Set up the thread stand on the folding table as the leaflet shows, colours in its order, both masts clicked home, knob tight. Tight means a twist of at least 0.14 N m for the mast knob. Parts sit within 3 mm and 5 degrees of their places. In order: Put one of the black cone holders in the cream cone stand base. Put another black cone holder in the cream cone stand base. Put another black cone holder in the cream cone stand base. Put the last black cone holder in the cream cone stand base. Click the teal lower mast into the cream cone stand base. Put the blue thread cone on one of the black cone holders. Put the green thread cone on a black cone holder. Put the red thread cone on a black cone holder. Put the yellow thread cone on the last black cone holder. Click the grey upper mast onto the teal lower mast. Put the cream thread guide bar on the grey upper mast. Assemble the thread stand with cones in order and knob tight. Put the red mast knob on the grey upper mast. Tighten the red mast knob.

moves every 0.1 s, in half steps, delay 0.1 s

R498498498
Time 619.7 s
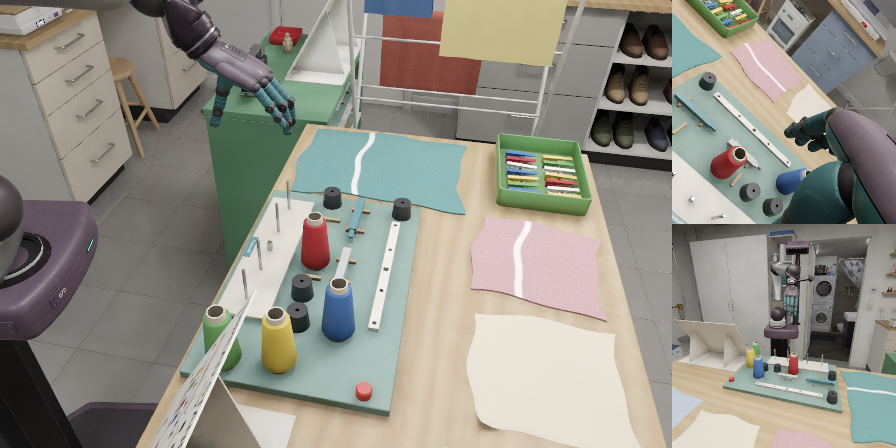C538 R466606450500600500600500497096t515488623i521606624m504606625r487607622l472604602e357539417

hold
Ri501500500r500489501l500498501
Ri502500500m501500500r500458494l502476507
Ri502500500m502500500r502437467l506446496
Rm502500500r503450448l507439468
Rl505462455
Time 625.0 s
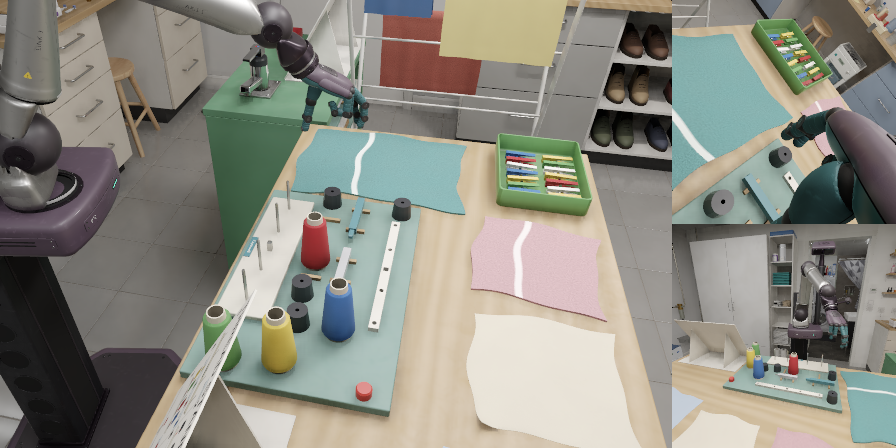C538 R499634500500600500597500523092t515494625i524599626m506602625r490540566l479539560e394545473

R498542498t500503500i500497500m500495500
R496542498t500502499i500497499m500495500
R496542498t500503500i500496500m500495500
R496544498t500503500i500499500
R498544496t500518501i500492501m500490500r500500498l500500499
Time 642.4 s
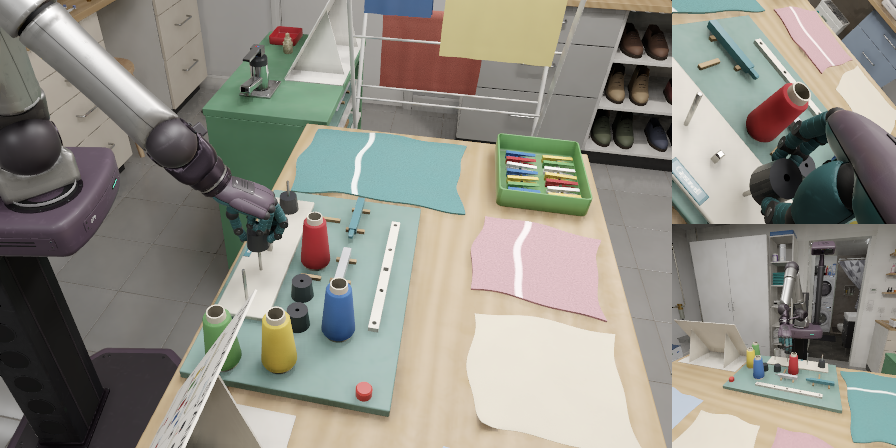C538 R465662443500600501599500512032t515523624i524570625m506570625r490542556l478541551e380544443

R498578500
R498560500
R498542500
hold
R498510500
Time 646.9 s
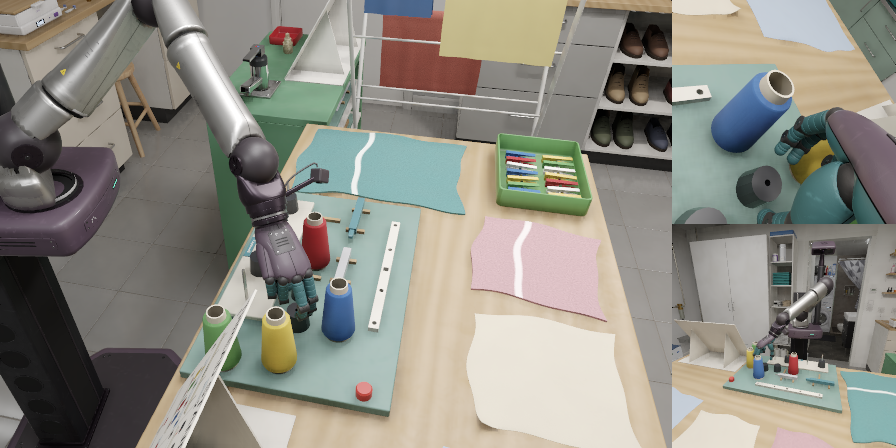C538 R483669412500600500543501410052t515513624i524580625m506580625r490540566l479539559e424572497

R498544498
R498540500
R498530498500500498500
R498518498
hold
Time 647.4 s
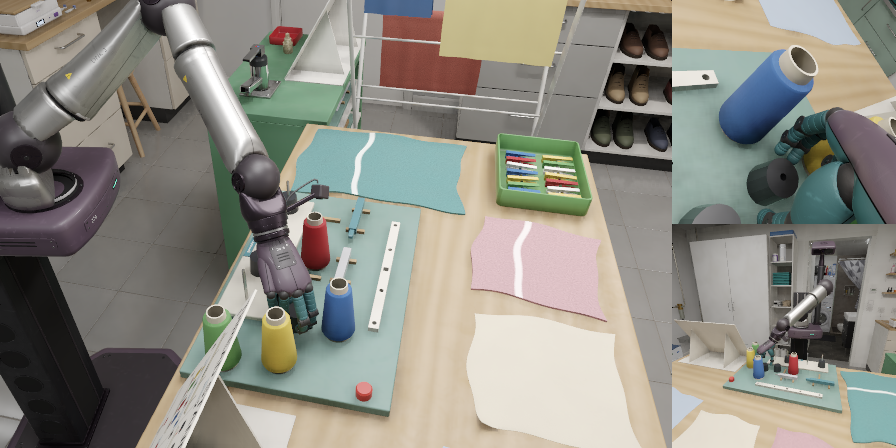C538 R483676412500600500543500410052t515513624i524580625m506580625r490540566l479539559e426575496

hold
Rt500506500i500494500m500494500
Rt500512500i500488500m500488500
Rt500512500i500488500
Rt501504500i499499500m500498500
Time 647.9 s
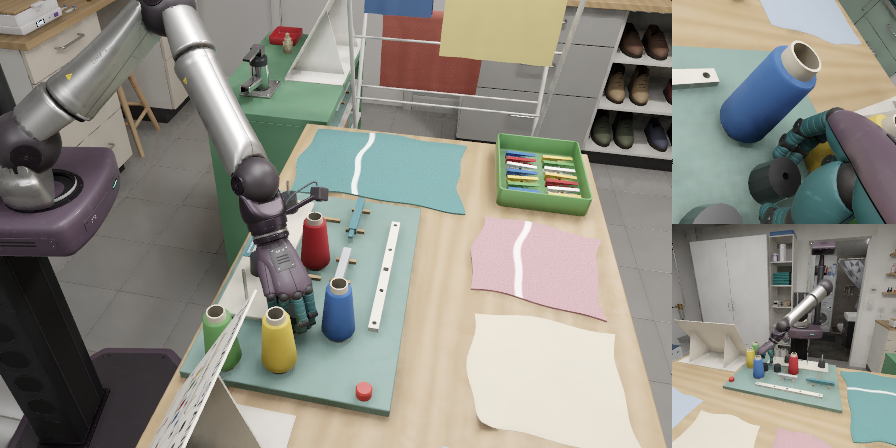C538 R483677412500600500543500410034t514521624i524571626m506570626r490540566l479539559e427575496

Rt501509498i499498499m500498498r500500498l500501498
Rt502515496i499495498m500495497r500500497l501500497
R500496500t501515496i499492498m500493497r500500497l501501497
R498482500t501514497i499490498m500491498r500500497l501501497
R498464500r500500497
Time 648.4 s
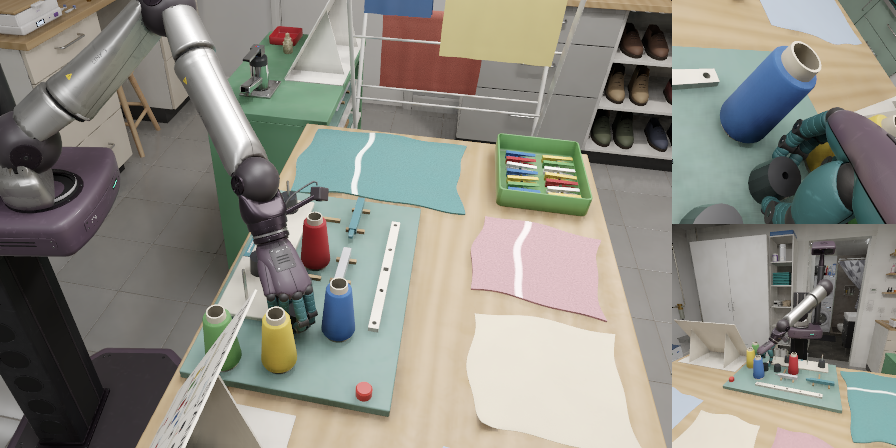C538 R484676412500600500543500410032t515524624i524571625m506571625r490540562l479540556e426575496

R492434501r500500497l500500498
R482410506t501515497i499492499r500500497l500500498
R463398516
R440402526m500493498r500501498l500501498
R417418536
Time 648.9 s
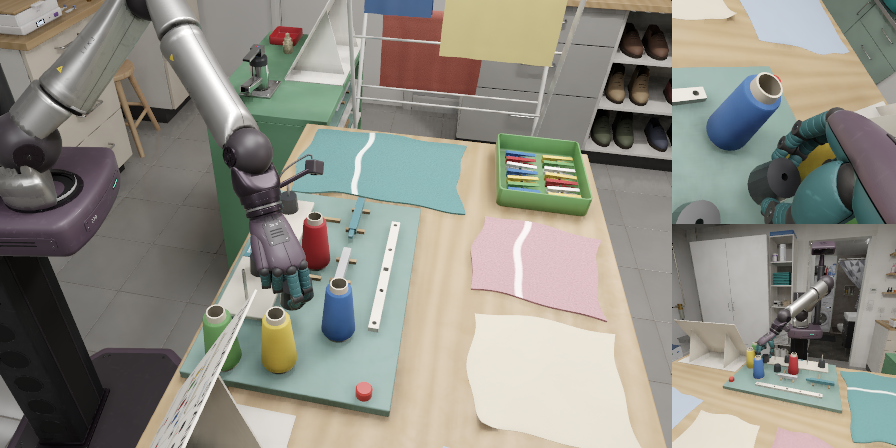C538 R479660415501600499543499410032t515523624i524570625m506570625r490540558l479540553e417567500

R404438544500498502500
R404458544i499492498r500501499l500501499
R412476541
R437496528
R461512516t501516496r499501499l500500499
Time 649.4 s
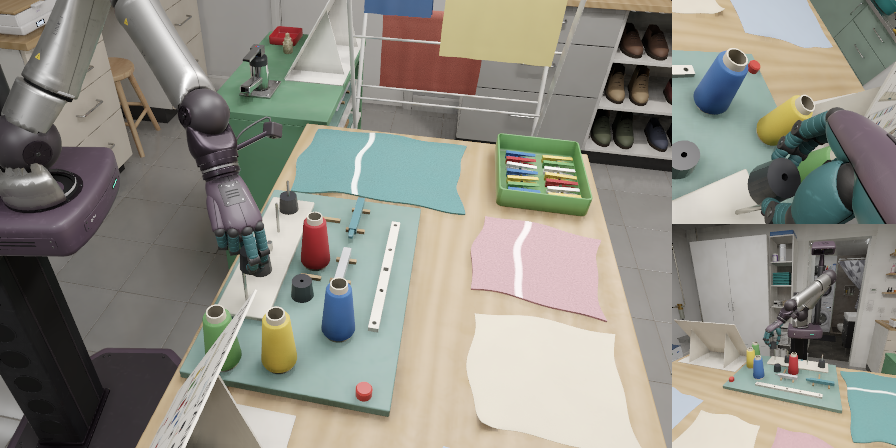C538 R462652423500600499544499410032t515523624i524570625m506570625r490542557l478542551e399558507

R480516506
hold
hold
R498500498
hold
hold
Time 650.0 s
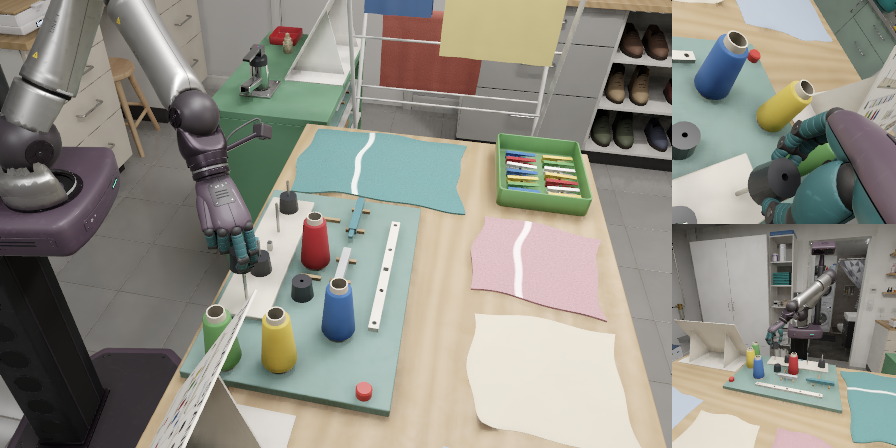C538 R460654424500600499544500410032t514523624i524570625m506570625r490542556l478542551e398558508

R498504496502500498500
R497508494504500496500
R497514494
R500518496502500496500
R500530498
R498542498
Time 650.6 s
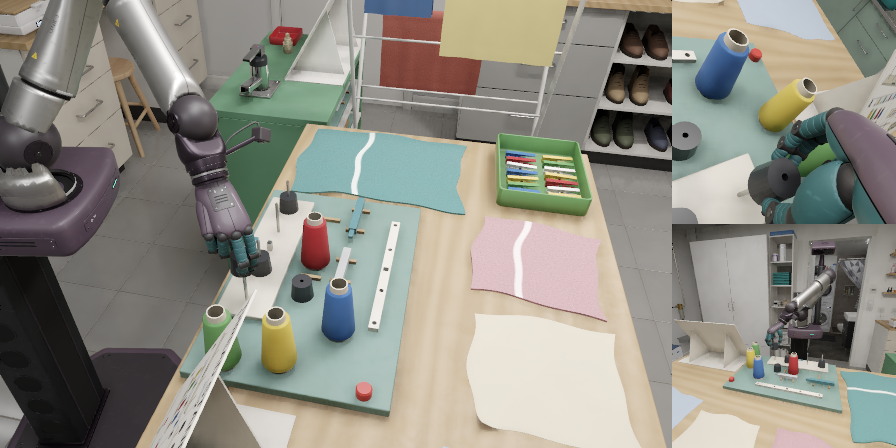C538 R460656423502600501544500410032t514523624i524570625m506570625r490542556l478542551e399557505

R498560498
R496572498
R498572498
R498562498
R498546498
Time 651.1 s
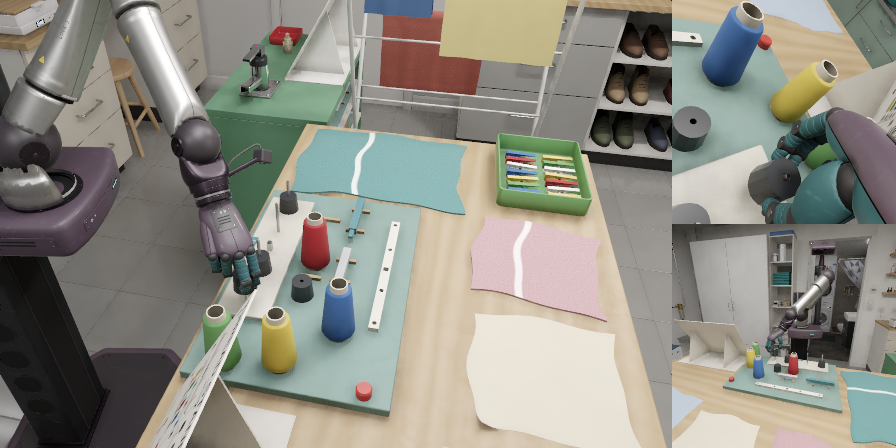C538 R460668424502600501544500410032t514523624i524570625m506570625r490542556l478542551e407560501

R496532498
R498518498
hold
R498502498t503516496r500501499
hold
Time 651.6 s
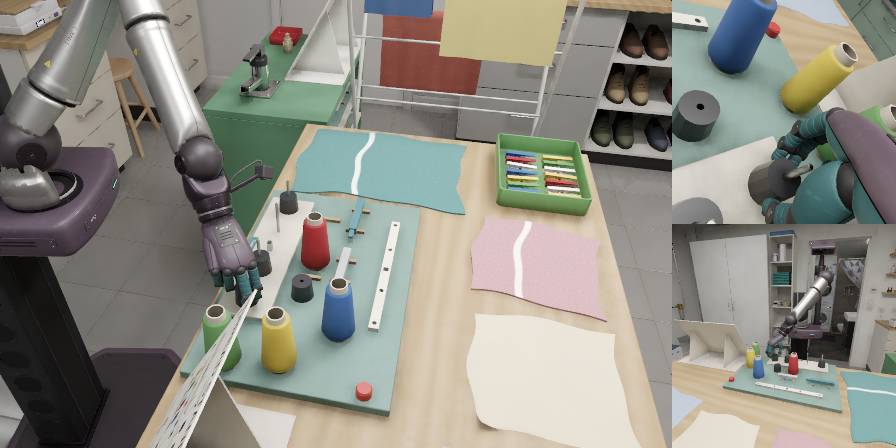C538 R460674424502600501544500410032t514523624i524570625m506570625r490542556l478542551e410561500

hold
R498502498t501508498i499496499m500496499
R498500498t499500500i500499500m500499500r500499500
R498482498t499498500i500502500m500502500
R500460500t499496500i500504500m500505500
R512428503500492500500t500492500i500509500m500510500r500499502l500499501
